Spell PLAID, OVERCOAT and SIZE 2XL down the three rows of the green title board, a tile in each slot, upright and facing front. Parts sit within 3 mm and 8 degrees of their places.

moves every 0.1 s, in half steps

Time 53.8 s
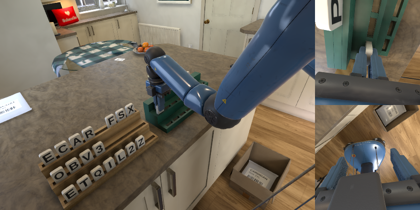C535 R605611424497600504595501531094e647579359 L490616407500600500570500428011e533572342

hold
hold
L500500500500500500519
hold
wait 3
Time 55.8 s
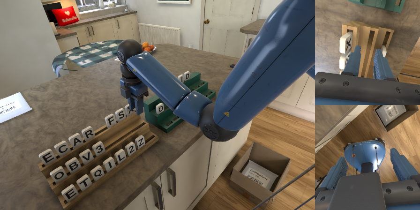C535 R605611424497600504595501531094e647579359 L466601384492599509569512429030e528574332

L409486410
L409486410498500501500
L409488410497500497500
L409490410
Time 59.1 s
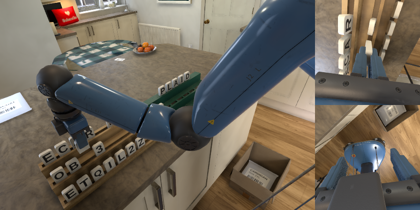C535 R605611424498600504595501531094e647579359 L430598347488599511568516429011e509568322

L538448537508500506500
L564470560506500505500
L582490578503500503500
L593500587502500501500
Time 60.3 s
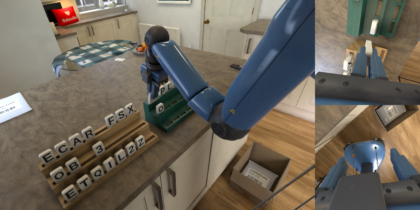C535 R605611424498600504595501531094e647579359 L487594402485598515568522430011e536575335

L578510579499500496500
L562514563497500497500
L539518541494502493500
L517518522493500490500
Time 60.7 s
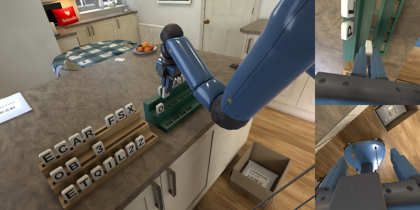C535 R605611425498600504595501531094e647579359 L499598414488599511568516429011e538573342

L505510509496500493500
hold
hold
hold
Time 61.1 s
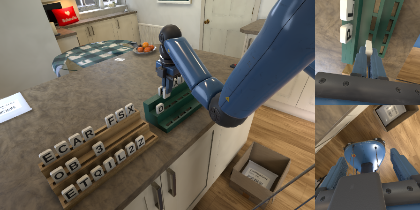C535 R605611424498600504595501531094e647579359 L499599415490599510569514429011e538573343

hold
hold
L498512501497500497500
L499524502493500492500
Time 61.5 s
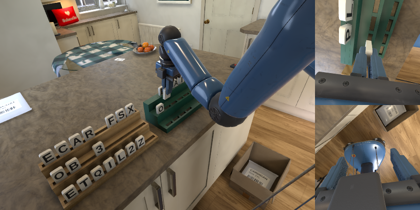C535 R605611424497600504595501531094e647579359 L499601415492599508569511428011e537573344

L497542505488500489500
L497554505485500486500
L499548502491500490500
L500536500
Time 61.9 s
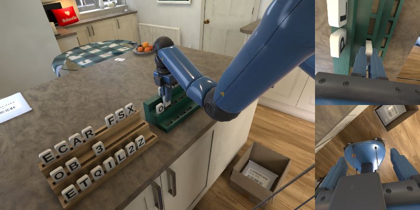C535 R605611425498600504595501531094e647579359 L498611416500600500569500428011e535571347

L502526499500500500500
L501520498
L499516498
L500514500
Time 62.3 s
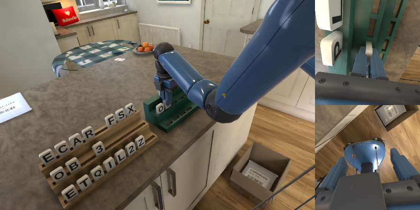C535 R605611424497600504595501531094e647579359 L499616415500600500569500428011e535571346

L500508500
hold
hold
L500502500500500500519
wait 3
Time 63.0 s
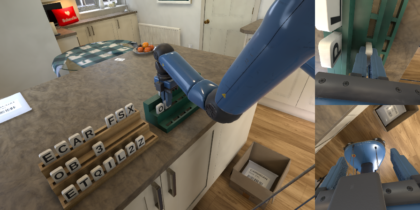C535 R605611424497600504595501531094e647579359 L499616415500600500569500428016e535571346

hold
hold
L500492500501500502500
L500480500
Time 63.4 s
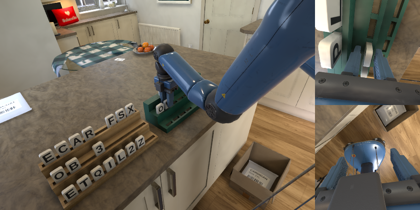C535 R605611424498600504595501531094e647579359 L498616416500600500569500428030e535571346

L499466496503500503500
L493452490508500506500
L476452469508500506500
L454464445504500505500
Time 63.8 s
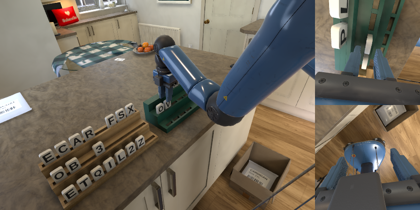C535 R605611425497600504595501531094e647579359 L496607412496600505569506428030e536572343

L438480425501500504500
L425492410502500501500
L419500403502500501500
L419502403
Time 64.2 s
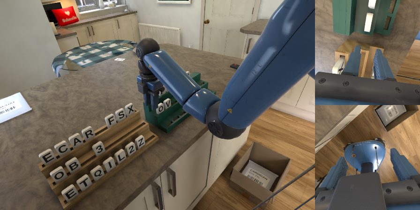C535 R605611424497600504595501531094e647579359 L480604393494600507569509428030e533575334

L421502402
L421502402
L419502403
L419502403496500499500
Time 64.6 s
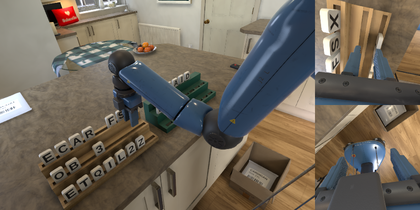C535 R605611424497600504595501531094e647579359 L462605372494600507569509428030e528575327

L419502403495500497500
L419500403
L419500403495500497500
L419502403493500496500
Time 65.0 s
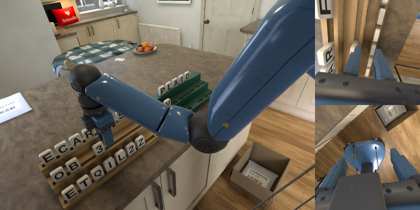C535 R605611424497600504595501531094e647579359 L444605350497600505569506428030e518572323

L419502403493500496500
L420502405494500495500
L426504413495500497500
L439508428
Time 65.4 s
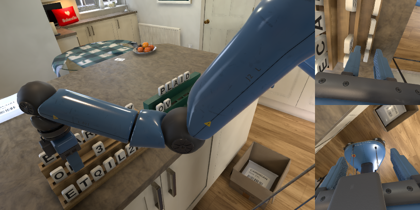C535 R605611424497600504595501531094e647579359 L427606329500600501569500428030e504565318

L456514450
L475516472
L490512488
L499506498
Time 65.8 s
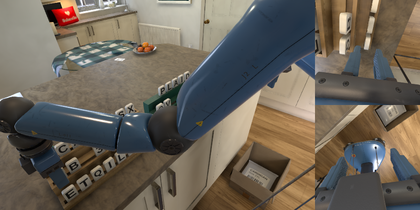C535 R605611424498600504595501531094e647579359 L420609321500600500569500428030e499562315

L500502500
hold
hold
L500514500
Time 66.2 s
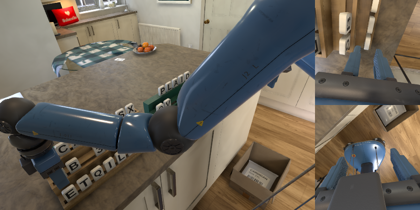C535 R605611424498600504595501531094e647579359 L420610321500600500569500428030e499562315

L500532500
L500554500
L500566500
L500556500
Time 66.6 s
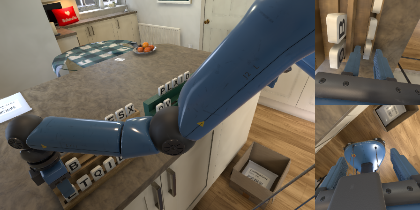C535 R605611424497600504595501531094e647579359 L420622321500600500569500428030e500562315

L500536500500500500470
L500518500
L500508500
hold
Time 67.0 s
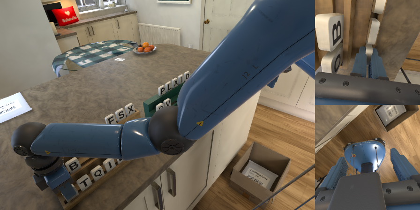C535 R605611424498600504595501531094e647579359 L420626321500600500569500428011e499562315

hold
hold
L500500500
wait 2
L500488500
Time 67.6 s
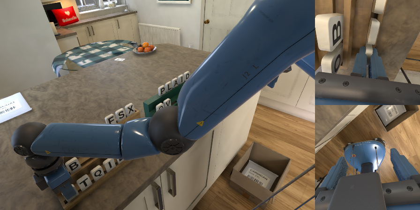C535 R605611424498600504595501531094e647579359 L420626322500600500569500428011e499562315

L500472500
L500450500
L502430499
L505420503502500501500
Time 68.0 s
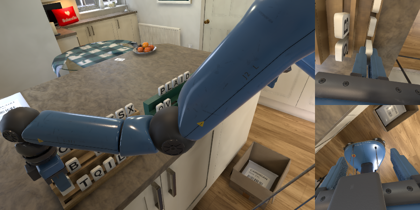C535 R605611424498600504595501531094e647579359 L420613322500600500569500428011e500562315

L512424511506500505500
L530440531506500507500
L551458554508500506500
L568476576508500506500
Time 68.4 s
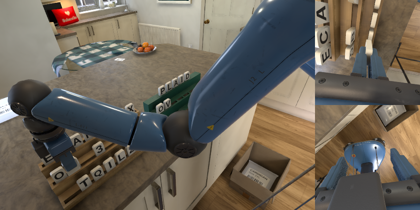C535 R605611424498600504595501531094e647579359 L428601330494600506569508428011e506566317

L579488591509500508500
L583494596508500506500
L583494596507500504500
L583494596505500503500
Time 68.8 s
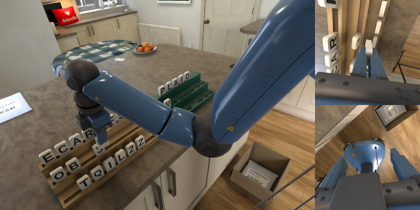C535 R605611425498600504595501531094e647579359 L447599351489599510569515429011e521573321

L583496596505500503500
L583496596
L583494596502502501500
L583494596502502501500
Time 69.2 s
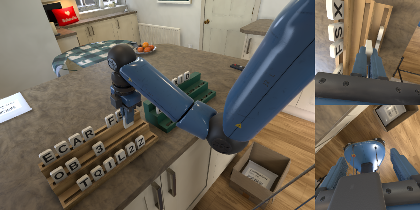C535 R605611424498600504595501531094e647579359 L465598372487598512568518429011e531576325

L583494596504500501500
L582494599
L582494599
L582494599
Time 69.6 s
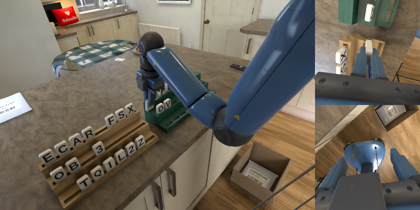C535 R605611424498600504595501531094e647579359 L484597394487598513568519429011e536576331

L581494597
L581494597
L578496594
L568502582499500498500
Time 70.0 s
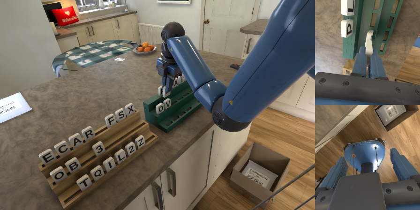C535 R605611424498600504595501531094e647579359 L501596414487598513568519429011e539574340

L553508566496500495500
L531512543493500492500
L513514523491500490500
L505510509
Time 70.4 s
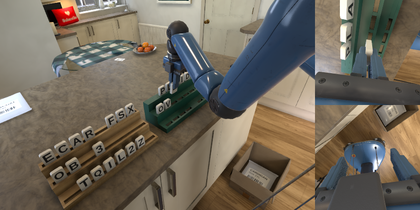C535 R605611425498600504595501531094e647579359 L507599423492599507569511429011e539571349

hold
hold
hold
hold
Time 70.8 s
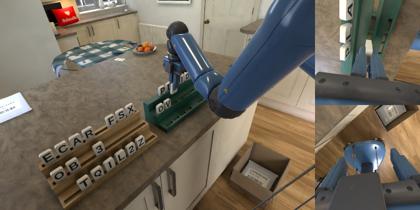C535 R605611424497600504595501531094e647579359 L507599423492599508569511429011e539570349

hold
L499510502497500497500
L499524502494500493500
L497542503491500490500
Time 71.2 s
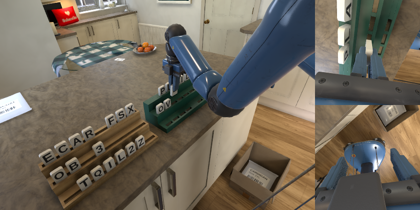C535 R605611424497600504595501531094e647579359 L507603423496600504569506428011e538570350

L497554503490500488500
L498548501494500493500
L500536500
L500526500
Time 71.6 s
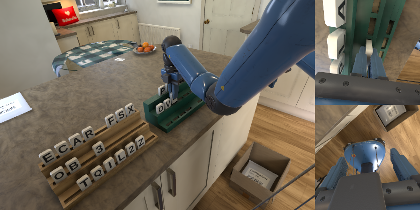C535 R605611425498600504595501531094e647579359 L507613423500600500570500428011e537569351

L501520498
L499516498
L500514500
L500508500
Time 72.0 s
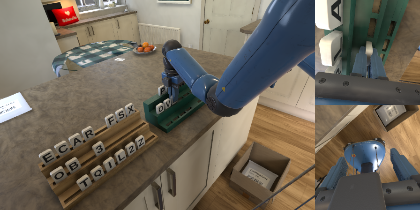C535 R605611424497600504595501531094e647579359 L507616423500600500570500428011e537570350

hold
hold
L500500500500500500519
hold
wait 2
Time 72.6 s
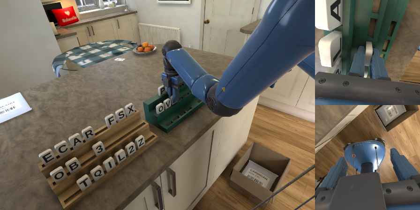C535 R605611424497600504595501531094e647579359 L507616423500600500570500428023e537570350

hold
hold
L502496499
L502486499
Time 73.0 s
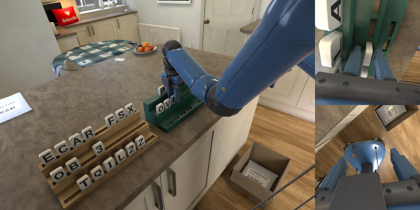C535 R605611424498600504595501531094e647579359 L507616423500600500570500428030e537570350

L498474499503500503500
L489456493506500507500
L478442483506500507500
L451448462506500507500
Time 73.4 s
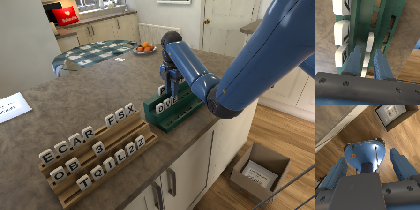C535 R605611425497600504595501531094e647579359 L503605421496600505569506428030e537570349

L424462441506500505500
L406474430503500503500
L398482424503500503500
L396484423503500503500
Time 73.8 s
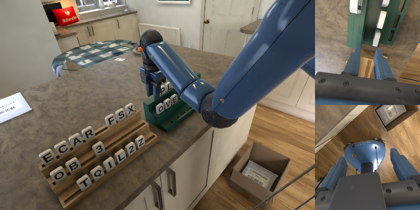C535 R605611424497600504595501531094e647579359 L482600405493599508569511429030e532572342

L396482423501500504500
L396482423501500504500
L396482423
L398484422501500502500
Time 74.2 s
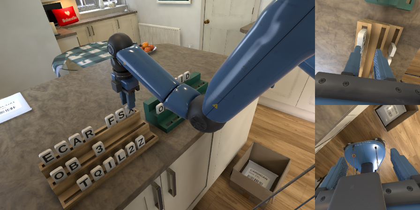C535 R605611424497600504595501531094e647579359 L458596387492599510569513429030e522570337

L398484422
L396484424498500501500
L399484426496500499500
L414492434493500496500
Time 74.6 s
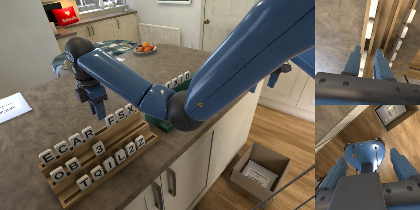C535 R605611424497600504595501531094e647579359 L436593371493599508569511428030e509565334

L432500447491500490500
L455508468488500489500
L476512484489500491500
L492508494
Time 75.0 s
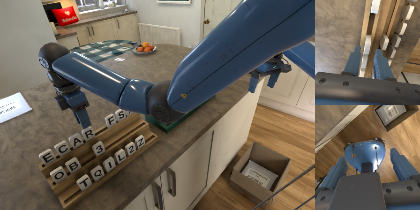C535 R605611424498600504595501531094e647579359 L427595364501600501569500428030e498557334

hold
hold
hold
L500510500
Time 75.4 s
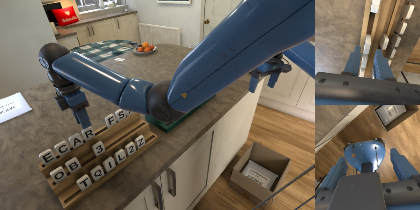C535 R605611424497600504595501531094e647579359 L427595364500600501569500428030e498557334

L500522500
L500534500
L501542502
L502536499
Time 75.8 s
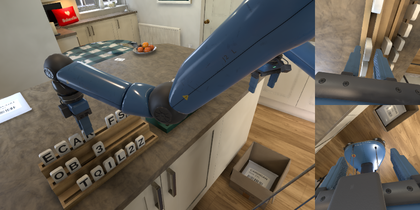C535 R605611424498600504595501531094e647579359 L427603364500600500569500428030e499558334

L502524499498500501470
L500514500
L500508500
hold
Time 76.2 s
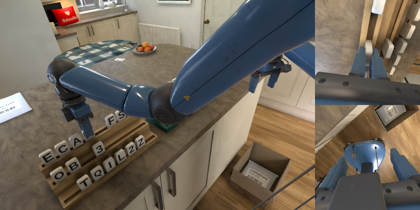C535 R605611424497600504595501531094e647579359 L427606364500600500569500428011e500559334

hold
hold
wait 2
L502490499506500505500
L503474497512500511500
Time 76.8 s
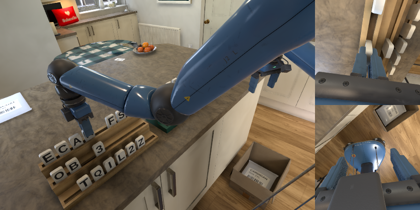C535 R605611424498600504595501531094e647579359 L427606364499600501569502428011e501560333

L505450496517500514500
L510434497517500516500
L523432508512500513500
L539442526509500508500
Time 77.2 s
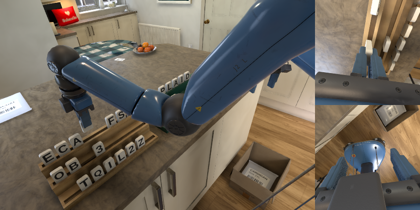C535 R605611424498600504595501531094e647579359 L430593364487598513568518429011e506564330

L562466548506500505500
L581488563503500503500
L593500573502500501500
L599506575502500501500
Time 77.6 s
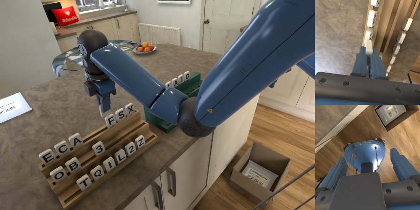C535 R605611424498600504595501531094e647579359 L446588377484597516567523430011e517569333

L599508575
L599508573502500499500
L599508573
L598508575
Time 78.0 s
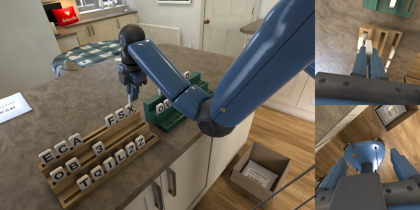C535 R605611424498600504595501531094e647579359 L469590394483597517567524430011e529573336

L596508578499500498500
L598508575499500496500
L598508575499500496500
L596508576497500497500
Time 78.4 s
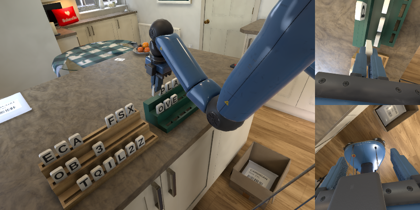C535 R605611424498600504595501531094e647579359 L491592411484598516568522430011e536573341

L595508574496502495500
L590510571496502493500
L576516561493500492500
L558520549491500490500
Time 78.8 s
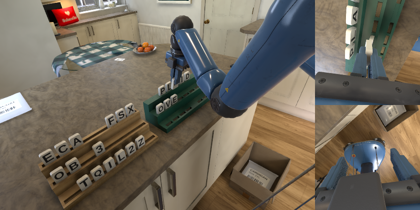C535 R605611424498600504595501531094e647579359 L511595426489599511569516429011e540570351

L532522532490500488500
L513520515490500488500
hold
L498500501499500498500
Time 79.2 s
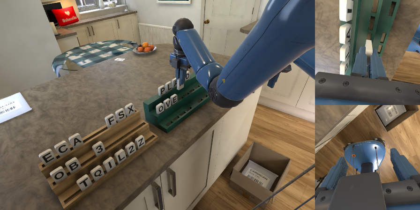C535 R605611425498600504595501531094e647579359 L515599431496600504569506428011e540567356

L499500498
hold
hold
hold
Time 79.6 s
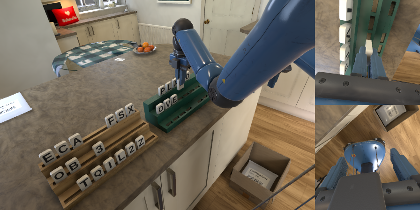C535 R605611424497600504595501531094e647579359 L515599431496600504569506428011e540567356

L500510500498500499500
L498524501497500497500
L499542502496500495500
L499554502494500493500
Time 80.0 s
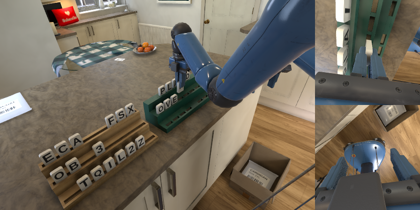C535 R605611424498600504595501531094e647579359 L515604431498600502569503428011e539567356

L498548501
L500534500
L500526500
L499520498
